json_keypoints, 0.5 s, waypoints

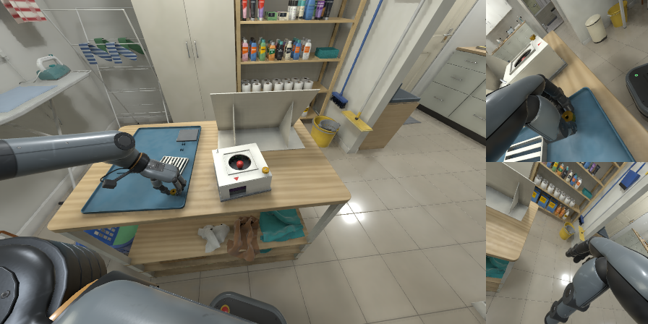R 381 -418 371, 1 0 -100, 100 0 1, 96, tips 17 -13 122, 29 106 123, 6 107 125, -18 107 121. L 388 346 27, 0 0 -100, -37 93 0, 15, tips 16 -30 123, 25 -62 125, 6 -62 124, -13 -41 59. Base. Head 15 45. Camera 129 21 512, 68 18 -71, 25 -97 0
{"right": {"points": [379.9, -418.2, 491.5, 323.0, -418.5, 371.0, 438.9, -417.9, 372.0], "thumb": [16.9, -12.7, 121.9], "index": [29.1, 106.0, 123.5], "middle": [5.6, 107.0, 124.6], "ring": [-18.0, 106.8, 121.1]}, "left": {"points": [388.1, 346.1, 146.7, 381.5, 362.2, 26.6, 394.4, 329.5, 26.7], "thumb": [16.3, -30.1, 123.4], "index": [24.8, -61.8, 124.8], "middle": [5.6, -62.0, 124.4], "ring": [-13.3, -40.6, 59.1]}, "base": [0.0, 0.0, 0.000], "head": [0.254, 0.790]}

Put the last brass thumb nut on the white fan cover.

{"right": {"points": [379.5, -418.6, 491.5, 322.5, -418.8, 371.0, 438.5, -418.2, 372.0], "thumb": [16.8, -12.7, 121.9], "index": [29.1, 105.9, 123.5]}, "left": {"points": [422.7, 323.2, 192.7, 416.9, 331.3, 72.7, 428.7, 314.9, 72.7], "thumb": [19.4, -51.4, 116.0], "index": [23.8, -49.8, 120.8], "middle": [5.6, -52.2, 119.9], "ring": [-13.3, -41.6, 57.5]}}
